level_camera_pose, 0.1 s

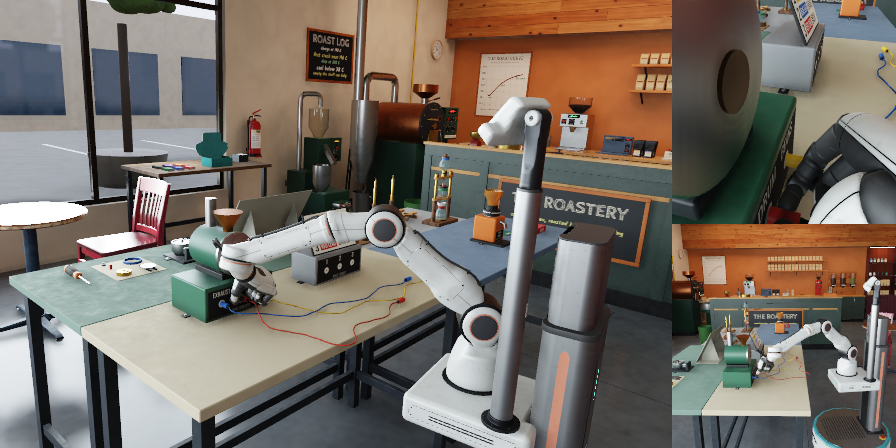R -269 648 1582, -38 85 37, 70 0 71, 0, tips 23 53 154, 26 82 156, 9 64 89, -14 61 80, -31 60 72. Base. Camera 691, 1 24 97, 100 -4 0
R433662646462585537570500571000t500500500i500500500m500500500r500500500l500500500 B500500500

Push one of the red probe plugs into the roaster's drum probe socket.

R431661647462585537570500572000t506529483i506471479m500499500l501499500
